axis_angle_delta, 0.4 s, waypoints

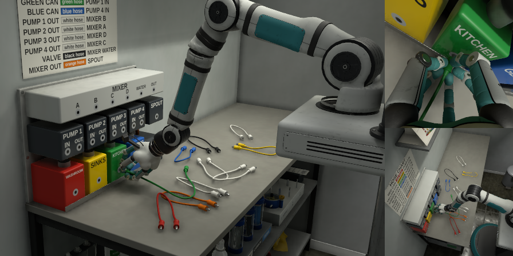R 750 -56 57, 76 -2 -65, -23 -95 -23, 17, tips 0 -16 145, 16 -5 144, 9 12 143, -10 14 145, -17 -6 145. Base. Camera -95 1097 641, 44 -85 -29, -88 -47 3

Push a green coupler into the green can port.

position: 0.5 0.0 0.2; rotation: 0.00 -1.00 0.02 13.5; gripper: 1.5; thumb: 0.0 0.0 0.0; index: 0.0 0.0 0.0; middle: 0.0 0.0 0.0; ring: 0.1 -0.2 -0.1; little: 0.2 0.1 -0.1
base: 0.0 0.0 0.0
